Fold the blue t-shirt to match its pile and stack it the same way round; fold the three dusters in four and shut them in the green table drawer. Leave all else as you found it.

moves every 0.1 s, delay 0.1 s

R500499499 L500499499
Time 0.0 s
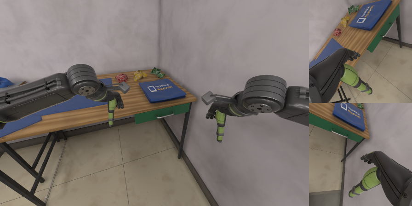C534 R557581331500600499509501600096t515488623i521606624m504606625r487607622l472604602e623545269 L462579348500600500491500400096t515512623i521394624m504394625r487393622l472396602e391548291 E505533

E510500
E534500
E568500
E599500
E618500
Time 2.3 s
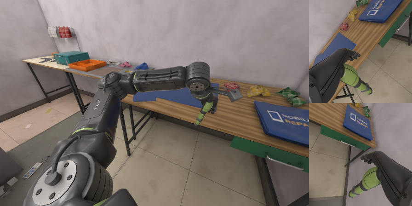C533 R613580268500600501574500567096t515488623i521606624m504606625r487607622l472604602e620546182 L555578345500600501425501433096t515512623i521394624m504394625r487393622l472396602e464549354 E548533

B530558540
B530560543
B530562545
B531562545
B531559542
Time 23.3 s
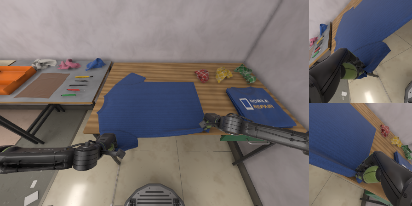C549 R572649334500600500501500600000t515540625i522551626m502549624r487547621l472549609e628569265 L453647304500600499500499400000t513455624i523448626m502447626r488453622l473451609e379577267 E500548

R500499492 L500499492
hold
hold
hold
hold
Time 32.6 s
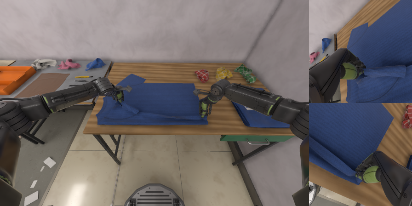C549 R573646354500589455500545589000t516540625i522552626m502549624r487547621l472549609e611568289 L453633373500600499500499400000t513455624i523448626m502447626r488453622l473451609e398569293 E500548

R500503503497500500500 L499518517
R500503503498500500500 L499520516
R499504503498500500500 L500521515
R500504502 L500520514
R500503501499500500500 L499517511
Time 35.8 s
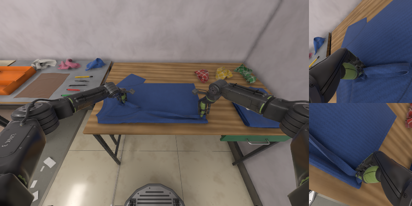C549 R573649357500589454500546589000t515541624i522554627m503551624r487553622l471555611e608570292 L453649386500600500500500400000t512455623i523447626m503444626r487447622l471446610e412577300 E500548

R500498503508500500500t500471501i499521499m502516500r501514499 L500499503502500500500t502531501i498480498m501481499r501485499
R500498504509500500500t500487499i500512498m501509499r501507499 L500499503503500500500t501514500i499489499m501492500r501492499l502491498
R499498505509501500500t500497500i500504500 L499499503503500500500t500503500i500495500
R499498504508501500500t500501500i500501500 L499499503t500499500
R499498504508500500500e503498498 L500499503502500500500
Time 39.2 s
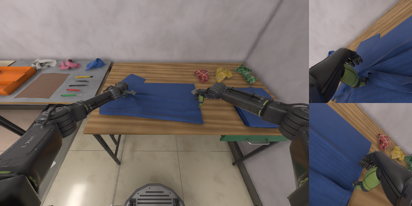C549 R573646381500600499501501600050t515514624i521579626m504579625r487580622l473581610e607572292 L452648407500593535500535407050t515485624i521420626m504421626r487420622l472419609e421585301 E500548

R500473514e493487509 L499468498499500500500
R500474511 L500467496498500500500t500501500
R500479508 L500474496498500500500
R499487504 L500486497e497489502
hold
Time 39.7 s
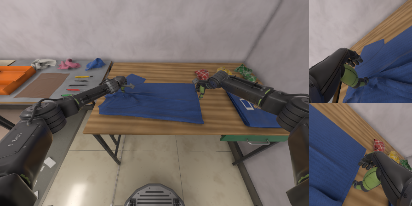C549 R573634388500600499501501600050t515514624i521579626m504579625r487580622l473581610e604566295 L451635407500594534500534406050t515485624i521420626m504421626r487420622l472419609e415578301 E500548

hold
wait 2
L500498498
hold
R500499498
hold
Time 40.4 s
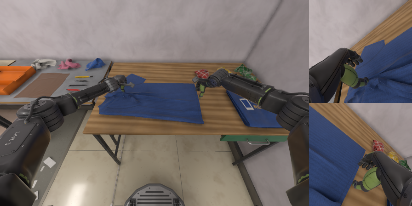C549 R573634388500600499501501600050t515514624i521579626m504579625r487580622l473581610e604566295 L452634406500594534500534406050t515486624i521420626m504421626r487420622l472419609e415576302 E500548

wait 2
E500508
E500531
E500559
E500577
E500572
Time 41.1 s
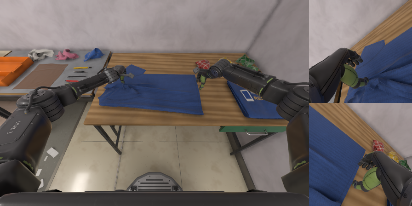C555 R573632390500600499501501600050t515514624i521579626m504579625r487580622l473581610e604564296 L452632408500594534500534406050t515486624i521420626m504421626r487420622l472419609e415574303 E500554

E500548
hold
hold
hold
hold
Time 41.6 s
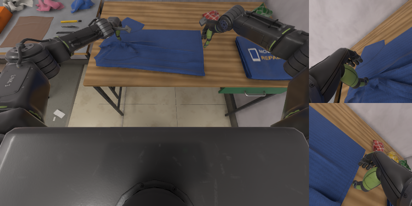C569 R573627394500600499501501600050t515514624i521579626m504579625r487580622l473581610e605560300 L452627412500594534500534406050t515486624i521420626m504421626r487420622l472419609e415570307 E500568

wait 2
E500498
E500482
E500460
E500444
E500449
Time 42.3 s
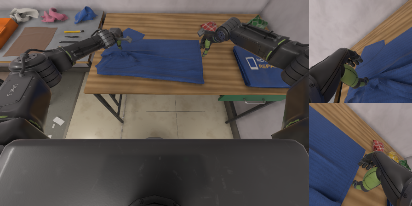C564 R573629392500600499501501600050t515514624i521579626m504579625r487580622l473581610e604561299 L452629410500594534500534406050t515486624i521420626m504421626r487420622l472419609e415571306 E500563

hold
hold
hold
hold
hold
hold
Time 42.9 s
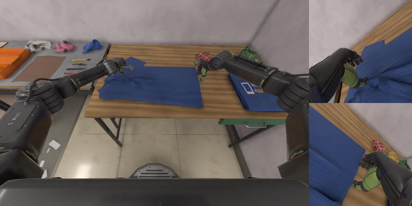C556 R573631390500600499501501600050t515514624i521579626m504579625r487580622l473581610e604564297 L452632408500594534500534406050t515486624i521420626m504421626r487420622l472419609e415574303 E500555

hold
L495499491497500500500
L490500482494500500500
L486501473491500500500
L484503468488500499500
L484505468488500499500
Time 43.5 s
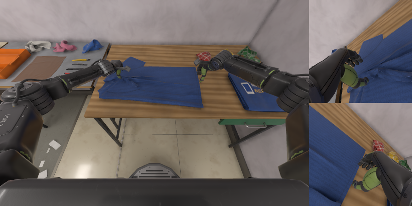C556 R573631390500600499501501600050t515514624i521579626m504579625r487580622l473581610e604564297 L447632399500597524500524403050t515486624i521420626m504421626r487420622l472419609e409572301 E500555

L486508470489500500500
L489510473490500500500e488494493
L491511475491500500500
L492513478492500500500
L493517480493500500500
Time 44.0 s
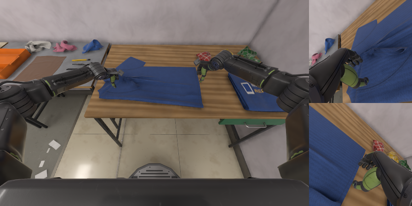C556 R573631390500600499501501600050t515514624i521579626m504579625r487580622l473581610e604564297 L441638385500600506500506400050t515486624i521420626m504421626r487420622l472419609e399569295 E500555

L495517486495500500500
L498515492
L499511497
R500499499 L500509498
L501507499
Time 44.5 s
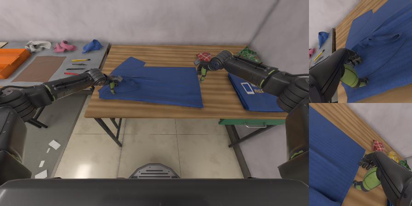C556 R573631390500600499501501600050t515514624i521579626m504579625r487580622l473581610e604564297 L439646380500600500500500400050t515486624i521420626m504421626r487420622l472419609e398572294 E500555

L501504499500500500500
hold
Lm500500499
hold
Li499501499
hold
L500501499
hold
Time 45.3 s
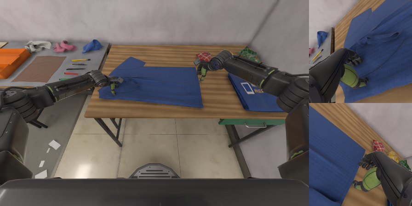C556 R573631390500600499501501600050t515514624i521579626m504579625r487580622l473581610e604564297 L439648380500600500500500400050t515486624i521421625m504421625r487420622l472419609e399573294 E500555

hold
Lm500500501
hold
Li501500501
L499501499
L499500498m500499500
L500500496i500499500
L501500494t499500500
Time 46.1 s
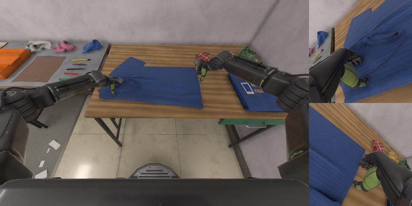C556 R573631390500600499501501600050t515514624i521579626m504579625r487580622l473581610e604564297 L439648380500600500500500400050t515486624i521421626m504421625r487420622l472419609e399573294 E500555

L501500491
L502500489
L502500488
L502500487m499501500
L502500485
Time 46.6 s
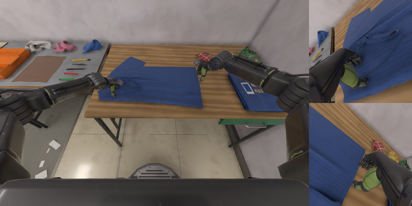C556 R573631390500600499501501600050t515514624i521579626m504579625r487580622l473581610e604564297 L440648375500600500500500400051t514486624i521420626m504420625r487420622l472419609e397573292 E500555

L503500485t501500500
L502500485i500501499m500501500
L502500485
L502500485i500501500
L502500486m501501500
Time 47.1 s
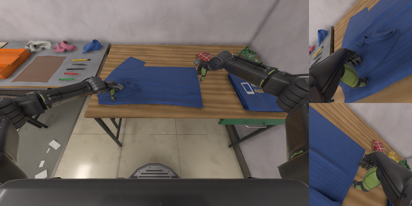C556 R573631390500600499501501600050t515514624i521579626m504579625r487580622l473581610e604564297 L441648368500600500500500400050t515485624i521421625m503421625r487420622l472419609e393573288 E500555

L502500487
L502500488i500501500
L502501490
L501501492t499501500
L501500494
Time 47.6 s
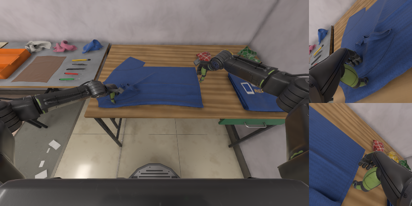C556 R573631390500600499501501600050t515514624i521579626m504579625r487580622l473581610e604564297 L442649363500600500500500400049t515485624i521421625m504421625r487420622l472419609e391574285 E500555

L500500495t499502500i500501500
Lt500502500
Lt500502501
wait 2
Lm500500501
hold
R498499493
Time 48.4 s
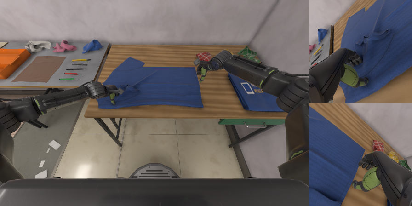C556 R573631390500600499501501600050t515514624i521579626m504579625r487580622l473581610e604564297 L442648362500600500500500400050t515486625i521421625m504421625r487420622l472419609e390574285 E500555

R494500483 L500501499
R490503472 Lm499499500
R487505464 Lt499501499m499499499
R486508461
R487510463 Li500501501
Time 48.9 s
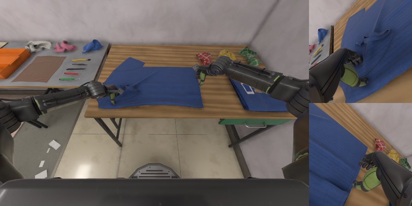C556 R569633380500600500501500600050t515514624i521579626m504579625r487580622l473581610e610564292 L442648362500600500500500400050t515486625i521421625m504421625r487420622l472419609e390574285 E500555

R489513468e509503490
R491515473 Lt500501500
R493518478 Lm501500501
R494521482
R497520488 Li500500499
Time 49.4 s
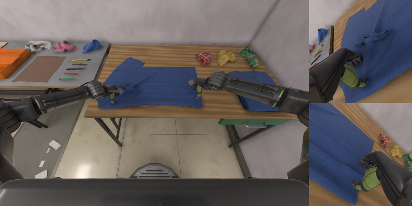C555 R564640364500600500501500600050t515514624i521579626m504579625r487580622l473581610e615567286 L442648362500600500500500400050t515486624i521421626m504421625r487420622l472419609e390574285 E500555

R498517493 Lm500499500
R500512498
R500507499
hold
hold
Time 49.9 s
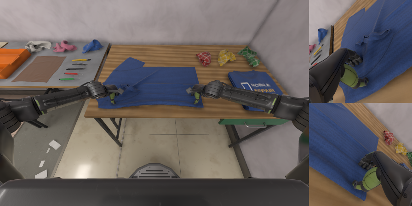C555 R563649361500600499501501600050t515514624i521579626m504579625r487580622l473581610e615571285 L442648362500600500500500400050t515486624i521421625m504421625r487420622l472419609e390574285 E500555

R500499500
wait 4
Lt500500501
R500499500
hold
hold
hold
R499500499
R499503499
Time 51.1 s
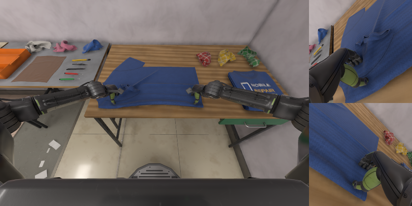C555 R563649361500600499501501600050t515514624i521579626m504579625r487580622l473581610e615571285 L442648362500600500500500400050t515485625i521421625m504421625r487420622l472419609e390574285 E500555

R500504499 Lt500501499
R500502499
hold
Li500501501
hold
Ri501501500
R501500499
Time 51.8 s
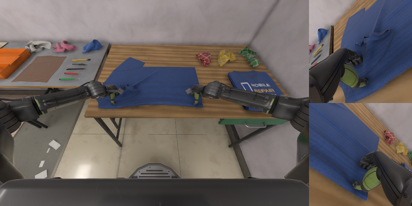C555 R563650361500600499501501600051t515514624i521579626m504579625r487580622l473581610e614572286 L442648362500600500500500400050t515486624i521421626m504420625r487420622l472419609e390574285 E500555

R502500498
R504500498t500501501
R505501498 Li500500499
R506501497i499500500
R508501497 Lt501500501
R509501497 Lm500500501
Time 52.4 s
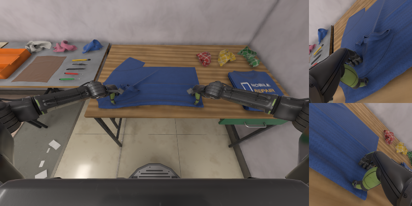C555 R565650361500600499501501600050t516515625i521580625m504579625r487580622l473581610e615572285 L442648362500600500500500400050t515486624i521421625m504420625r487420622l472419609e390574285 E500555

R509501497
R508501497t498499499 Lt500501500
R507501497
R505500498
R504500498 Lm500499500
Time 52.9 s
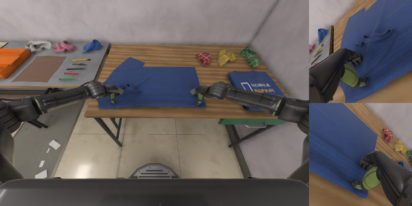C555 R568650360500600499501501600050t516515624i521580625m504579625r487580622l473581610e617571283 L442648362500600500500500400050t515486625i521421625m504421626r487420622l472419609e390574285 E500555

hold
hold
Rt498499500i500499500
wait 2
Lm500499500
Rt499498500
Li501500501
Lt499500499
hold
Ri501500500
Rt499499501
Li500500499
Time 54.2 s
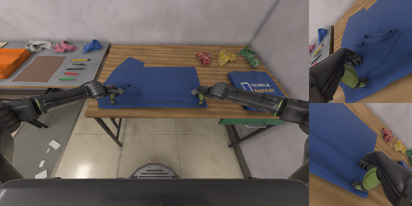C555 R569650360500600499501501600050t515514624i522579626m504579625r487580622l473581610e618571282 L442648362500600500500500400050t515486624i522421626m504420625r487420622l472419609e390574285 E500555

Rt500504501i500495500m500496501r500495500l500497500 L500500499t500495500i500507499m500505500r500505500l500507500
R500495499t500505500 L500496499t500495501i499505500
R500489499i499495500m500495500r500495500l500497500 L500490499i499505500m500505500r500506500
R500481500501500500500t500508498i499496499r500494500l500493500 L501481500t500496500i500503500m500504500
R499474500t502522495i499488498m500494498r500494500l500492500 L502474501500501500500t501493499i500505499r500506500l500504500
R500470501t503532490i500483496m500491498r500495500 L503469507t502479495i500512498m500506499r500506500l500505500
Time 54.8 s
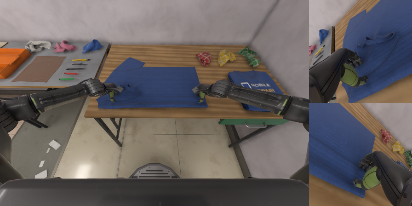C556 R569644359500600500501500600036t515523624i521572625m504574625r487572622l472575610e619569281 L442643362500600499500499400038t515480624i521427625m504427625r487427622l472426609e389572284 E500555

R501468504t500497501i500501500m500500501r500499500l500499500 L504468513t500501500i500500501m500501500r500501500l501500500
R503467509t498483504i501509502m500503501r500503500l500504500 L507466524t499506501i500496501m500499500r500497500l500497500
R503467512r500504500e500484505 L509465533l500496500e517485522
R504468514i500504501 L510464539e523485526
R503468515 L510466540e526485526
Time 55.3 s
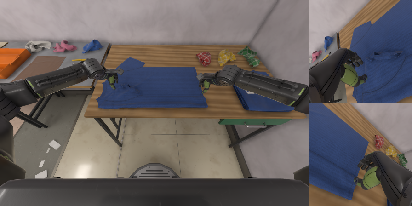C556 R571628364500600500501500600034t515523624i521572625m504572625r487572622l472575610e620562281 L446626374500600499499499400035t515478624i521428626m504428625r487428622l472426609e393565291 E500555

R503469514 L510469539
R502471513 L509472538
R502472513 L508474538
R501474513 L508477538
R501479511 L506482531
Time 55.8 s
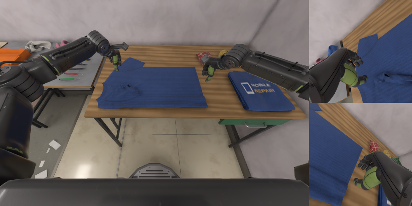C556 R572613372500600500501500600036t514522624i521572625m504572625r487573622l472575610e618556285 L451611395500600499499499400036t515478624i521428626m504428625r487427622l472425609e408559303 E500555

R500485508 L504488523
R500492503 L501493512
hold
hold
hold
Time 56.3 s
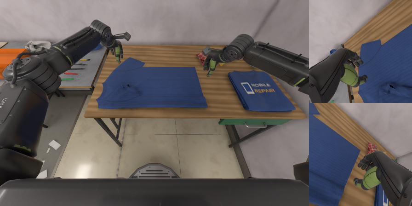C556 R572608375500600500501500600036t514522624i521572625m504572625r487573622l472575610e617554286 L453607404500600499499499400036t515478624i521428626m504428625r487427622l472425609e420557309 E500555

hold
hold
B502500500
B508500500
B517499499
B527499499
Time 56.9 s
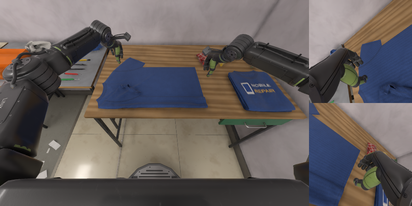C555 R572607376500600500501500600036t514522624i521572625m504572625r487573622l472575610e617554287 L453606404500600500499500400036t515478624i521428626m504428625r487427622l472425609e420557310 E500555

B535499499
B541500499
B546499499
B550499499
B553499499
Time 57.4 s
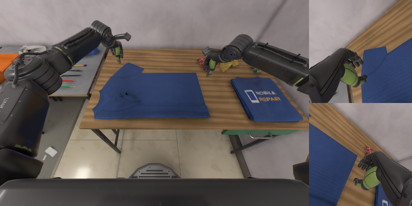C556 R572608375500600499501501600036t514522624i521572625m504572625r487573622l472575610e617554286 L453607404500600499499499400036t515478624i521428626m504428625r487427622l472425609e420557308 E500555

B553499498
B549499498
B543499499
L501502501 B538499499
B533499499
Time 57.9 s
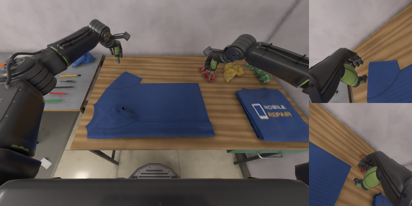C555 R573606374500600501501499600036t514522624i521572625m504572625r487573622l472575610e618554286 L452605403500600500499500400036t515478624i521428626m504428625r487427622l472425609e418556309 E500555

B526500499
B517500500
B508500500
hold
R500497497501500500500
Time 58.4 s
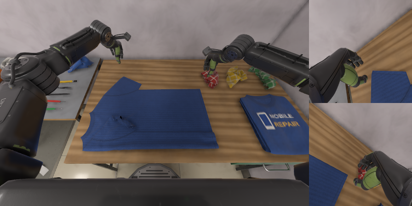C556 R572608374500600499501501600036t514522624i521572625m504572625r487573622l472575610e617554284 L453607402500600499499499400036t515478624i521428626m504428625r487427622l472425609e419557307 E500555

hold
R499501502 L500502502
hold
hold
hold
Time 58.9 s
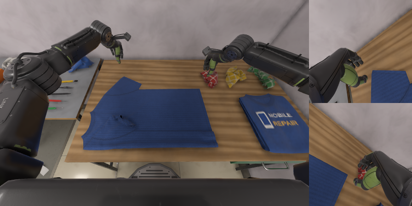C556 R572608375500600500501500600036t514522624i521572625m504572625r487573622l472575610e617554286 L453607404500600499499499400036t515478624i521428626m504428625r487427622l472425609e420557309 E500555

hold
R499499498 L499500498
R499505499e498506502 L500505499e504507501
R499513500e498514502 L500513499e504514502
R500520499e498521502 L500520498e503521501
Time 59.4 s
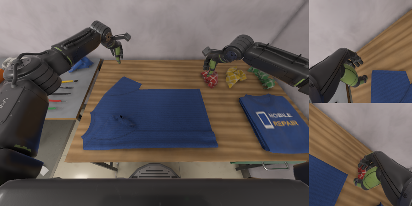C556 R572608375500600500501500600036t514522624i521572625m504572625r487573622l472575610e617554286 L453607404500600499499499400036t515478624i521428626m504428625r487427622l472425609e420557309 E500555

R499522499e498522502 L499522498e503522501
R499519499e498519502 L499519498e503519501
R499515499e499516502 L499515499e503516501
R500516499e499518501 L500516499e503518501
R500518499e499520501 L500518498e503520501
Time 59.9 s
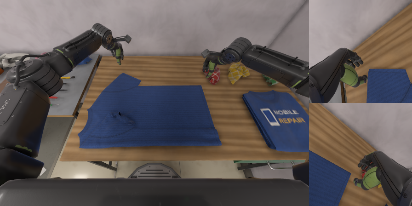C556 R572610375500600500501500600036t514522624i521572625m504572625r487573622l472575610e617555286 L453609404500600499499499400036t515478624i521428626m504428625r487427622l472425609e420558309 E500555

R499516499e499518502 L500517498e503518501
R499514499e499516502 L499515499e502517501
R499517499e499519501 L499517499e502519501
R500520499e499522501 L499520498e502522501
R500518499e499521501 L499518499e502521501
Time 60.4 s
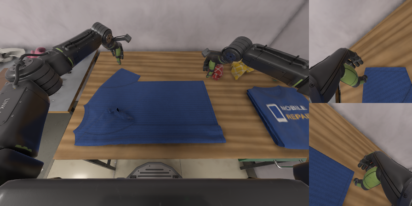C556 R572609375500600500501500600036t514522624i521572625m504572625r487573622l472575610e617555287 L453609404500600499499499400036t515478624i521428626m504428625r487427622l472425609e420558309 E500555

R499512499e499518501 L500512499e502517501
hold
hold
hold
hold
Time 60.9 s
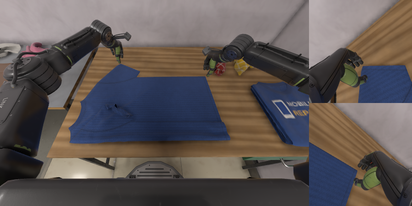C556 R572607375500600500501500600036t514522624i521572625m504572625r487573622l472575610e617554287 L453606404500600499499499400036t515478624i521428626m504428625r487427622l472425609e420557309 E500555

hold
R498505501 L496505502
R497511502500499500500 L492511505500499500500
R495517504 L489517507
R495519504500499500500 L489519508501499500500
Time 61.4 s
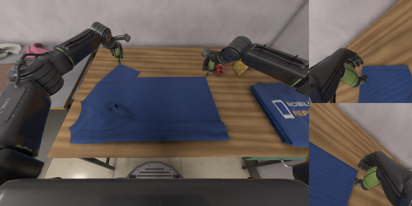C556 R572610376500600500500500600036t514522624i521572625m504572625r487573622l472575610e616555287 L451609405500600499499499400036t515478624i521428626m504428625r487427622l472425609e422558310 E500555

R497518502 L493518504501499500500
R499515500 L497514501
R499511499 L500511499
R499509499 L500509498
R499506499 L499505498
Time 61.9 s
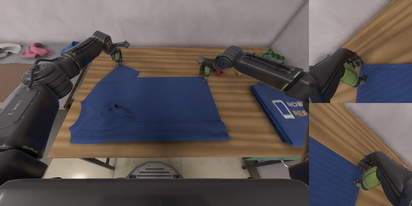C556 R570620377500600500499500600036t514522624i521572625m504572625r487573622l472575610e614559289 L449618408500600500501500400036t515478624i521428626m504428625r487427622l472425609e425563310 E500555

R500503499 L499503499
R500501499
hold
hold
hold
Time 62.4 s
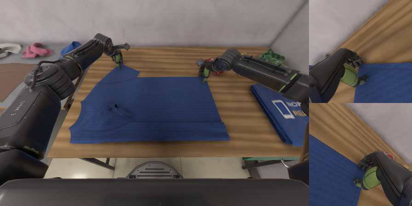C556 R570622377500600500499500600036t514522624i521572625m504572625r487573622l472575610e614560289 L449620408500600500501500400036t515478624i521428626m504428625r487427622l472425609e426564310 E500555

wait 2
L499498497
R499498499
hold
L500499499
R499499499
hold
